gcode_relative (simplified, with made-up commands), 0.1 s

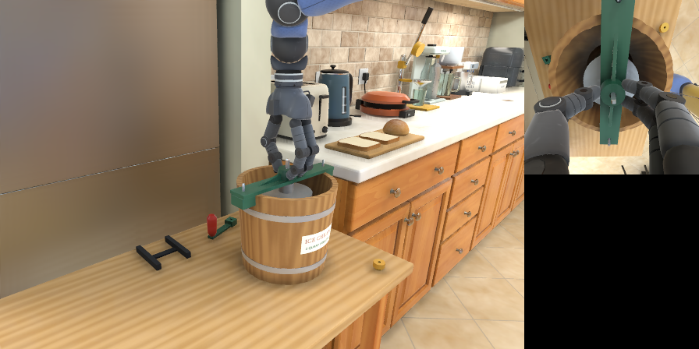R 533 -739 242, -3 2 -100, -90 44 3, 31, tips 0 -28 176, 15 25 178, -15 26 178. Base. Camera 290 38 513, 34 -88 -34, -93 -37 2

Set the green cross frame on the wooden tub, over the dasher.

G91 G1 X0.0 Y0.0 Z0.0 A0.0 B0.0 C0.0 S35.1
M100 (thumb) 0.0 -1.5 0.2
M100 (index) 0.0 1.4 0.1
M100 (middle) 0.0 1.4 0.1
